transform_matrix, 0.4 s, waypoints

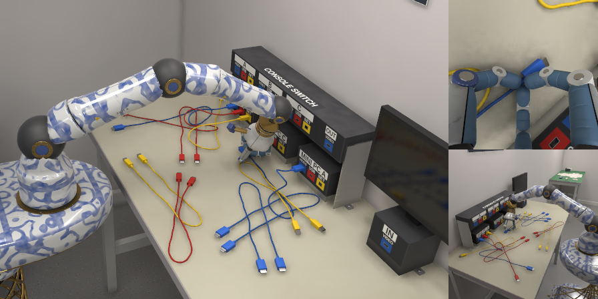R 657 10 3, -2 50 -87, 85 47 25, 6, tips 0 -12 129, 9 5 129, -9 5 128. Base. Camera -122 -1173 909, 43 73 -53, 88 -47 7
matrix: -0.528 0.849 -0.015 0.657 0.734 0.465 0.495 0.010 0.427 0.250 -0.869 0.003; gripper: 0.006; thumb: 0.000 -0.012 0.129; index: 0.009 0.005 0.129; middle: -0.009 0.005 0.128
base: 0.000 0.000 0.000

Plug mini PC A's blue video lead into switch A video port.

matrix: -0.529 0.849 -0.015 0.657 0.733 0.465 0.496 0.010 0.428 0.252 -0.868 0.004; gripper: 0.024; thumb: 0.000 -0.021 0.135; index: 0.016 0.009 0.133; middle: -0.017 0.010 0.134
